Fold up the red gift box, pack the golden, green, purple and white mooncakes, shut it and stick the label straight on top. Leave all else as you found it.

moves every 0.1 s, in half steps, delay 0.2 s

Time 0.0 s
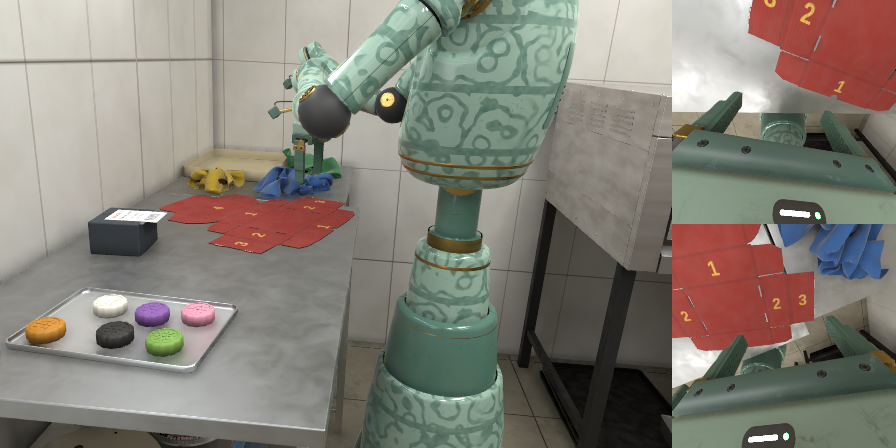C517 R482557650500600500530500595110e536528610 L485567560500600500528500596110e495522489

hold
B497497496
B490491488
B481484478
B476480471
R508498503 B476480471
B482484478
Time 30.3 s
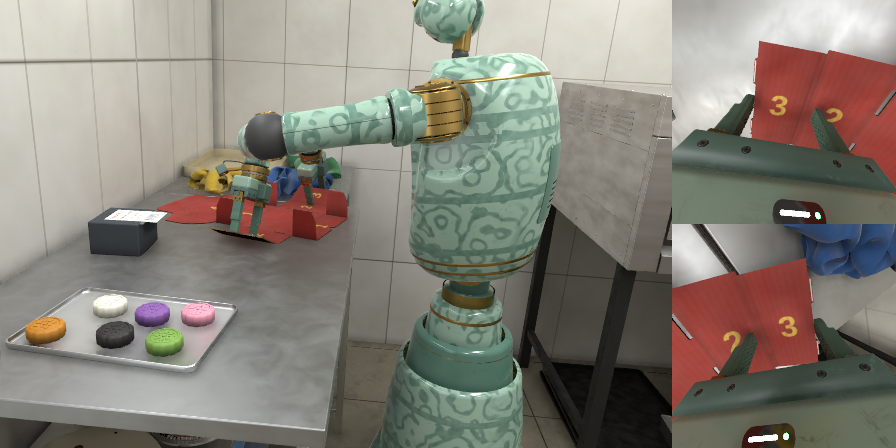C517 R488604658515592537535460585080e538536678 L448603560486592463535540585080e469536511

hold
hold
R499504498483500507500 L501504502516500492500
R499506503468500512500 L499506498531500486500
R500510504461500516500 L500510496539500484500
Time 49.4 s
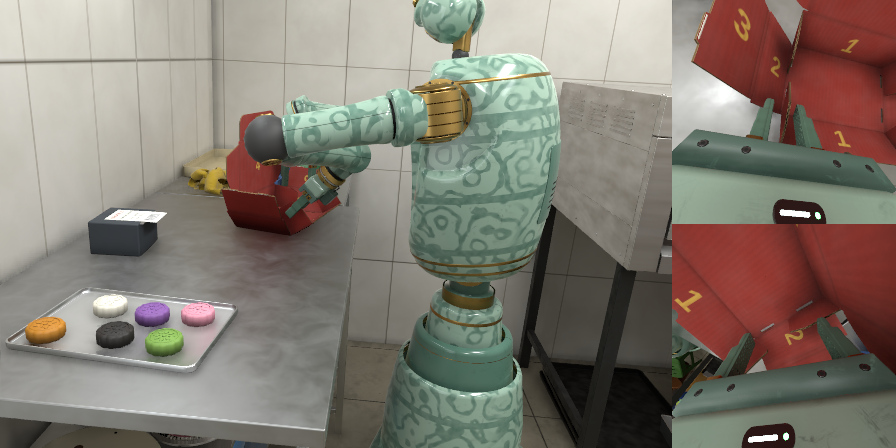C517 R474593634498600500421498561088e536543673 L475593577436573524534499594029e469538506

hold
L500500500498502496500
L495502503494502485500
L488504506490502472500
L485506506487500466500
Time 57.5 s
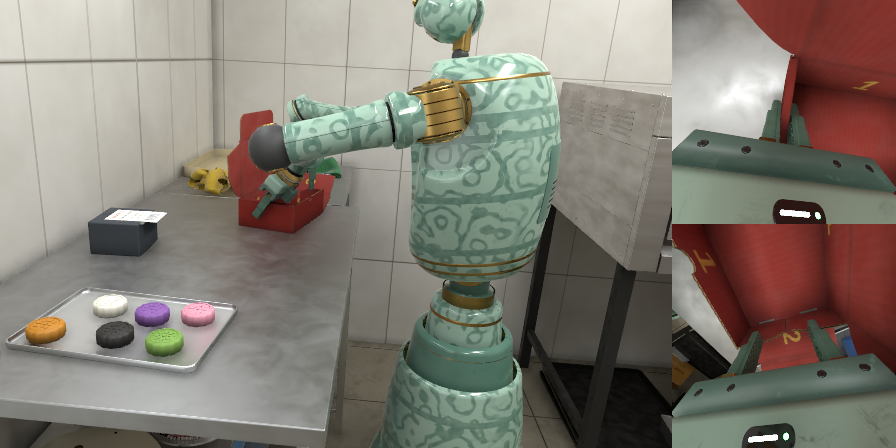C517 R476593637500600499406500534064e537544674 L451600590443581514534507594010e470543511

R502506499 L495512496499498498500
R502510499 L495516498506496495500
R500512500 L494522497
R500514500 L494526497496498497500
R500516500 L494528497
hold
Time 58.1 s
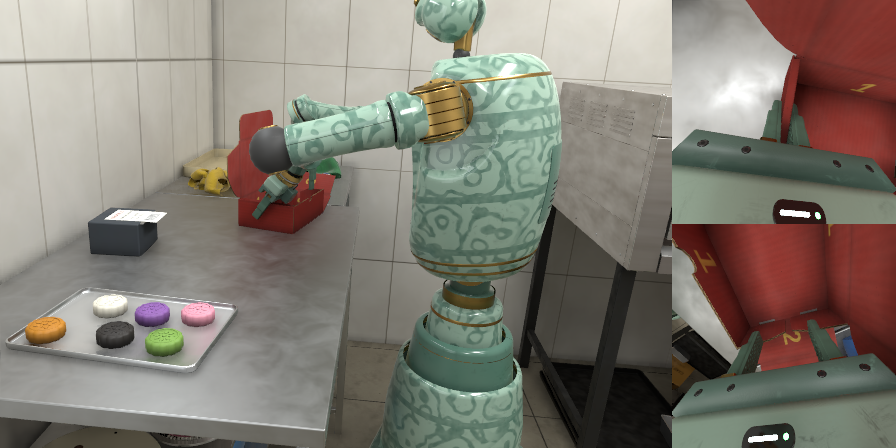C517 R476593637500600499406500534064e537545674 L451600590444581517532502595009e470544510

hold
L493542495495500498506
L492554493
L494556492493500499506
L494546492
L494538492
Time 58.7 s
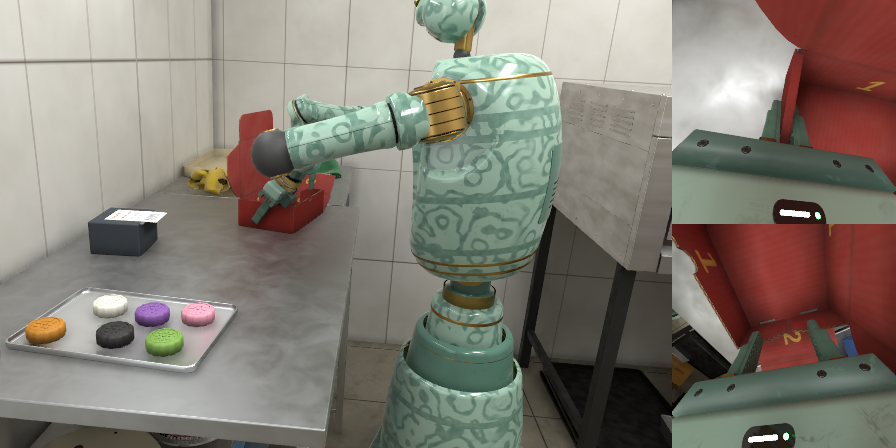C517 R476593637500600499406500534063e537544674 L451604590445582517532502595010e471545510

L494536492
hold
hold
hold
R498494501 L492526493497498504490
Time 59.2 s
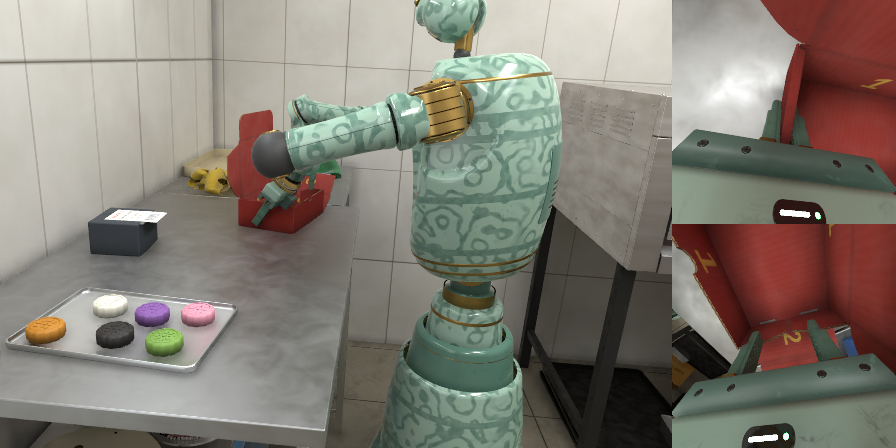C517 R476593637500600499406500534063e537545674 L451605590446583516532502595010e471546510

R499474503500502500500 L492520493
R502456504498512505500
R505452506498524510497
R507462510498532513500
R506468511498536513500 L492518493496500505500
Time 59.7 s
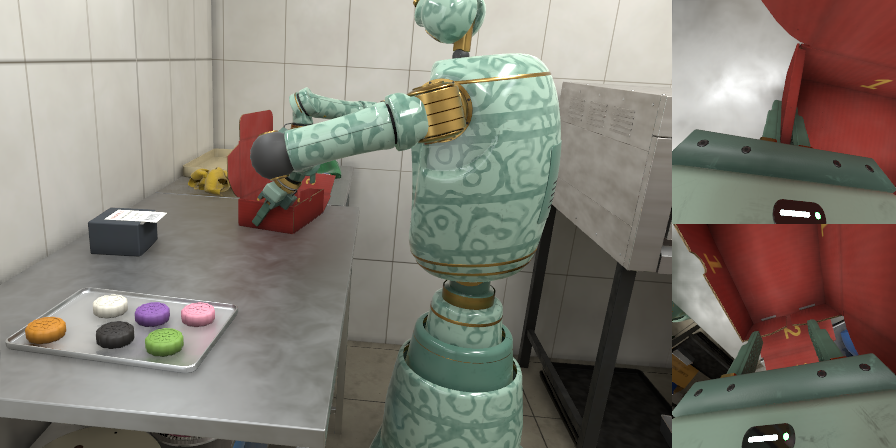C517 R477587638497600499408498539064e538541676 L451605590447583517532502595009e471546510

R507472510498536513500
R507474510498536513500
R509478513495536512500
R507482519493534513500
R509492527490532512500
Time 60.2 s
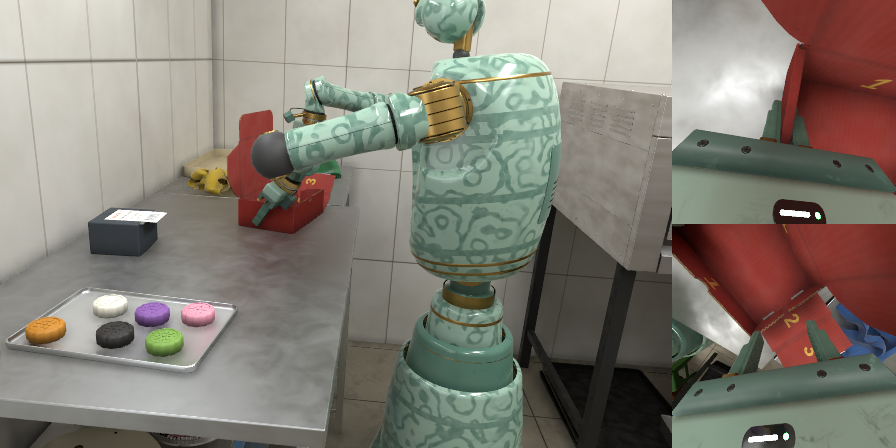C517 R479578640485599500426489567061e543536682 L451605590447583517532502595009e471546510

R509502534488532511500
R509508538486532512500
R509510538484532513497
R511510537484532513500e554522521
R509510538483532511500
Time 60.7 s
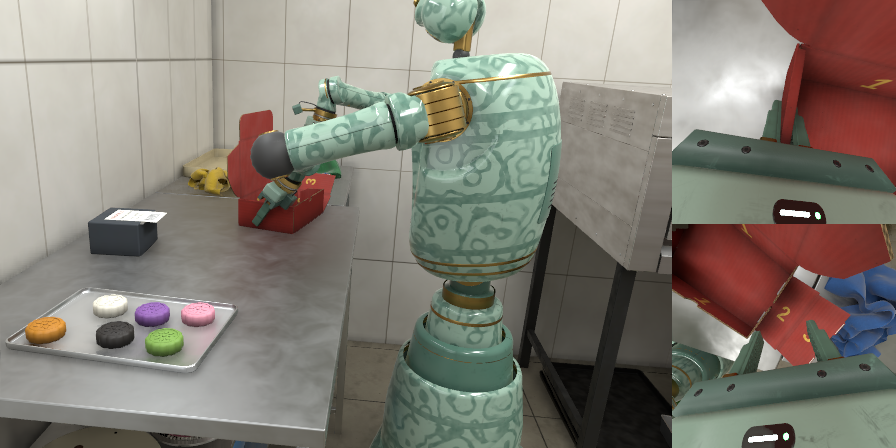C517 R482577648473596496451490587061e554537689 L451605590447583517532502595009e471546510

R510510540485532510500
R510510540486532512500
R509510538484532513500
R508510541484532513500
R510508540484532513500
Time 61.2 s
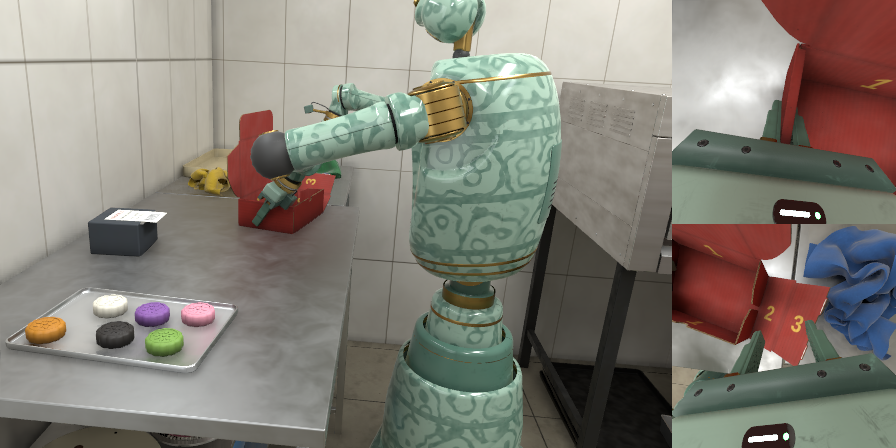C517 R485579658461592492479499598058e568541695 L451605590447583517532502595009e471546510

R510508540486532512500
R510510540486534512500
R510510540484534513500
R511508542484532513500
R509512543486530512497
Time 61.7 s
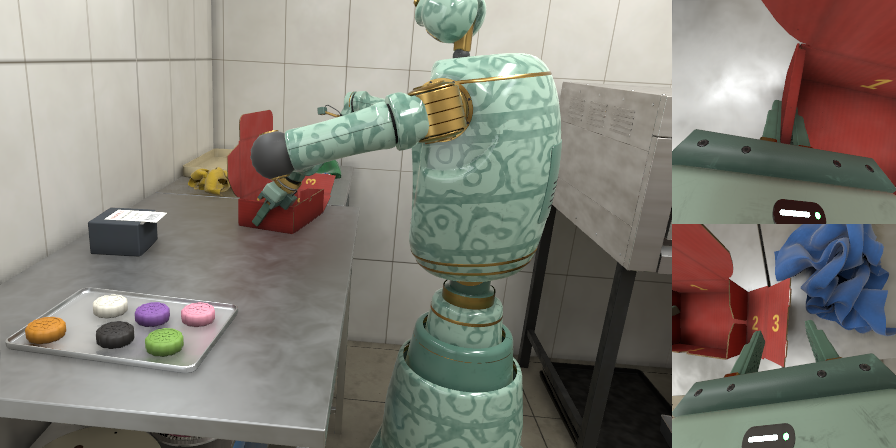C517 R488581669448585494508512599058e582541697 L451605590447583517532502595009e471546510

R509528538488528511497
R508544532489526508500
R503554519492516506500
R499552507
R498532501
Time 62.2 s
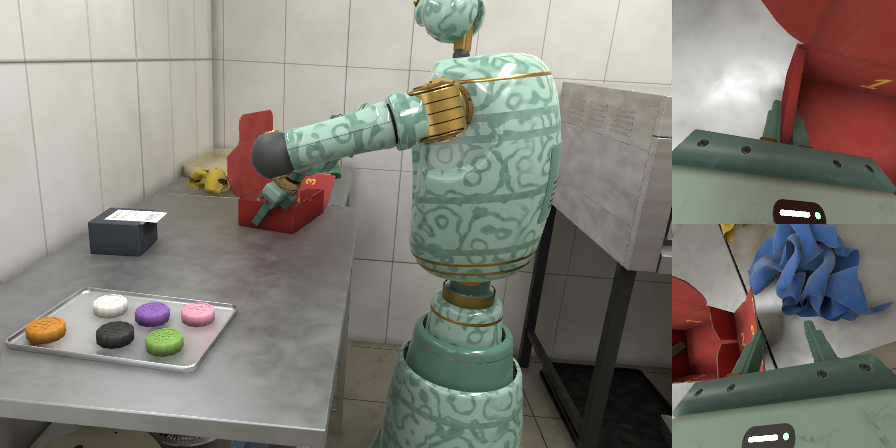C517 R491587678440580498529525593055e593541698 L451605590447583517532502595009e471546510

hold
hold
R497500499
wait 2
R497502499
R495502498
hold
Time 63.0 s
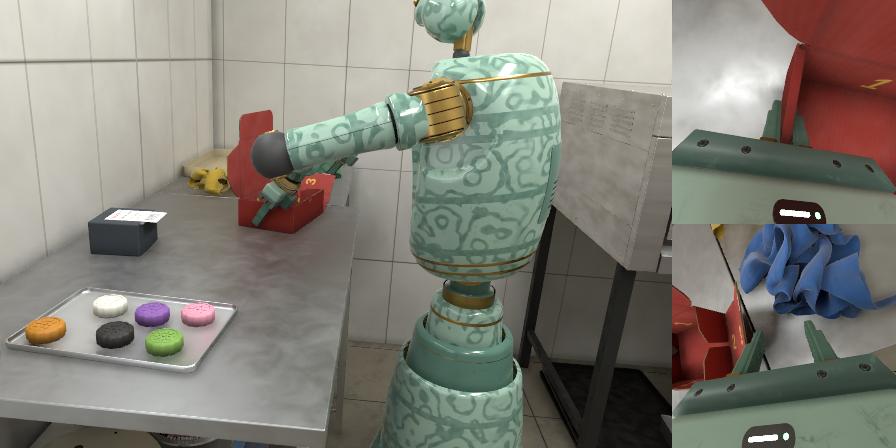C517 R491594679438579498531526591055e594543697 L451605590447583517532502595009e471546510

hold
hold
R489482461
R476462424
R460450415
R451454428
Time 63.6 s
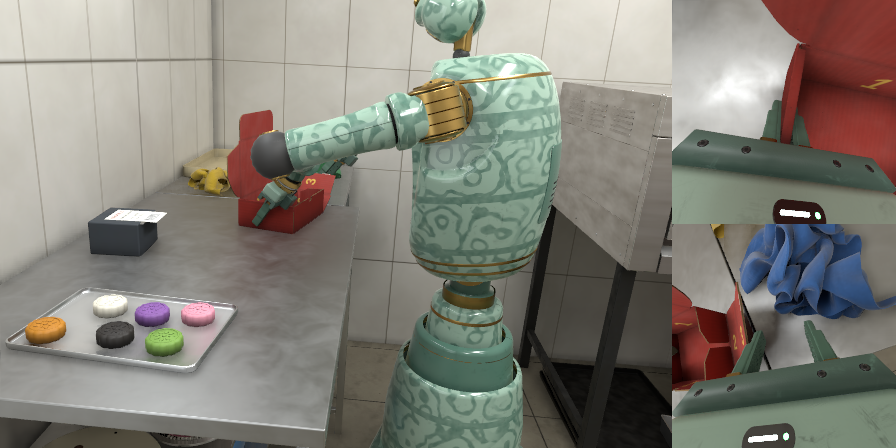C517 R490593676438579498531526591055e593544697 L451605590447583517532502595009e471546510

R445462438
R443472439
R444484441
R450490443 L496518497
R459498435
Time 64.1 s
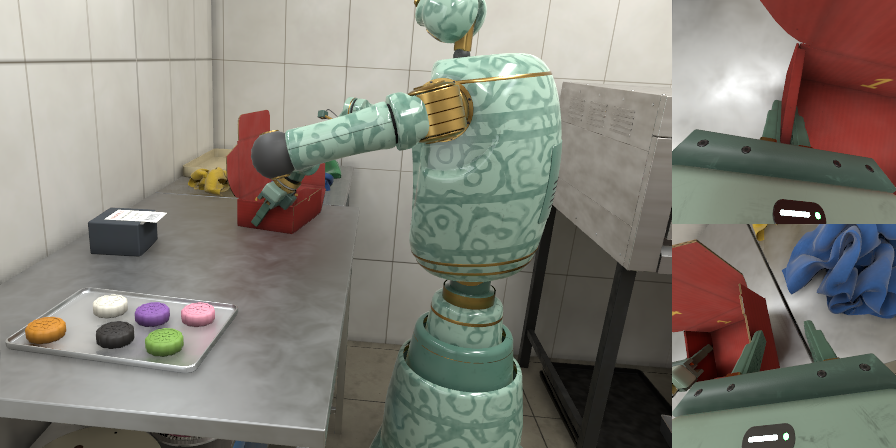C517 R479581658439579498531526591055e574548694 L451605589446583515530502595009e471546510

R468510426
R475528434
R481542451
R489552470504500498500
R494554485509500495495
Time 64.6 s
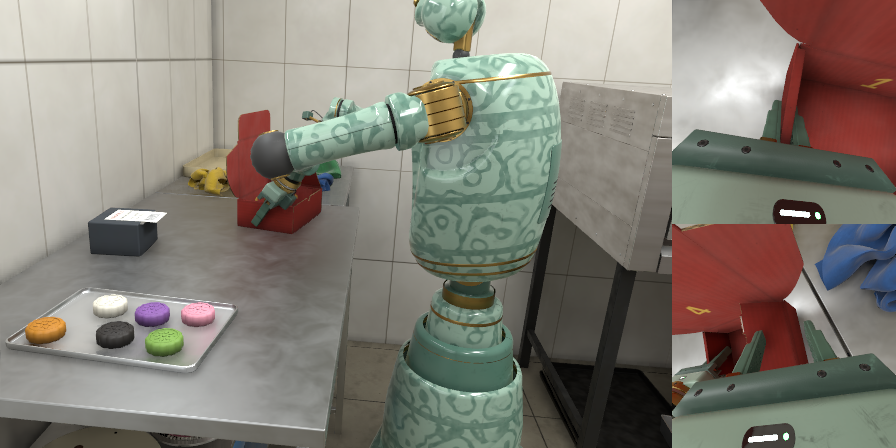C517 R469582641439579499531526591055e558553686 L451605589446583515530502595009e471546510

R498550496519500493500
R499544503528500490490
R501538506530500489500
R501538506527500491496
R501538511523500492500e484504486
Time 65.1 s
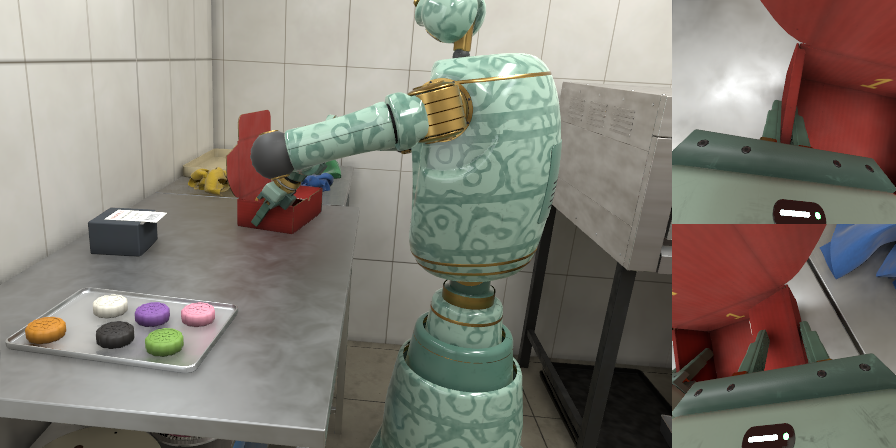C517 R468594637442581509533513594044e553559680 L451605589446583515531502595009e471546510

R502538512519500493489
R502526517519500493500
R503520510516500492490
R503514510509500495490
R502514508503502496490
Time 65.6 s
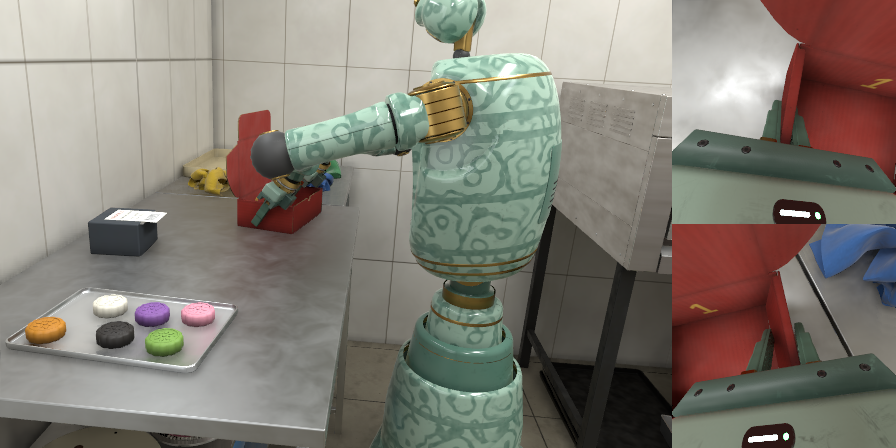C517 R469601639447581525532492594031e549560676 L451605589446583515531502595009e471546510

R502514508495504498490
R501514506485504501490
R501512506479502502490
R501510506477502503490
R501508506478502505492
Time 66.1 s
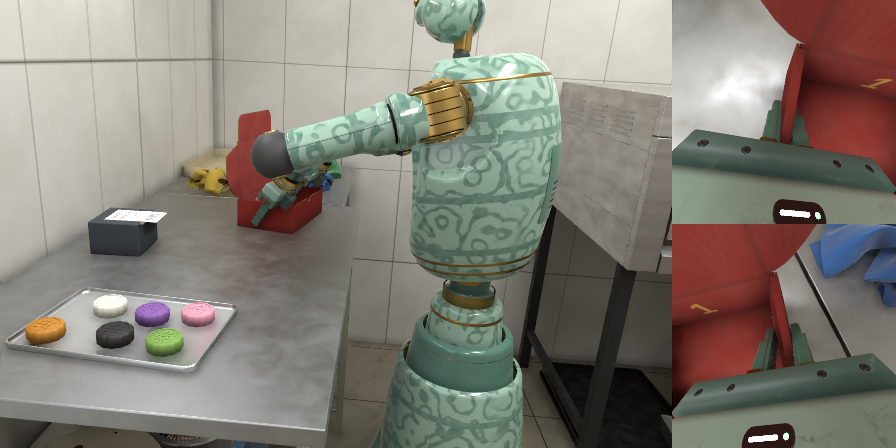C517 R469601640445581520532498595020e552560678 L451605589447583516531502595009e471546510

R501506506484502504493
R501508506501502497494
R501512506514502493493
R500518504516502492500
R500524504514502493500
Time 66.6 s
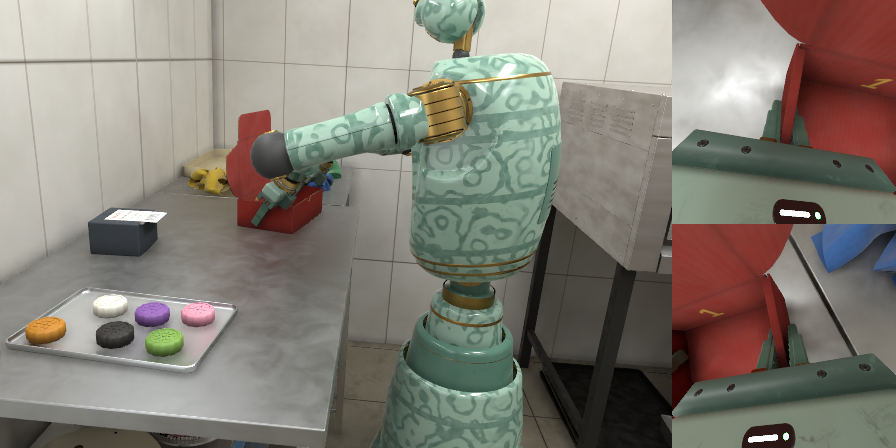C517 R469601641442581511532510594013e556560681 L451605589447583516531502595009e471546510

R500526504506502495495
R500526504502502495495
R500526504500502496495
hold
hold
